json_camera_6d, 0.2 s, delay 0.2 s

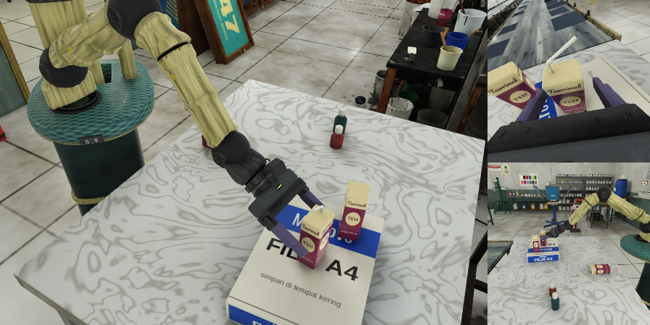R 132 132 703, 70 70 -12, -61 51 -61, 88. Camera 679, 0 -77 -63
{"arm": {"position": [0.132, 0.132, 0.703], "rotation": [0.365, -0.502, -0.784, -0.610, 0.507, -0.608], "gripper": 0.088}}

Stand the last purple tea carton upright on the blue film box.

{"arm": {"position": [0.124, 0.123, 0.704], "rotation": [0.369, -0.497, -0.786, -0.611, 0.508, -0.608], "gripper": 0.088}}
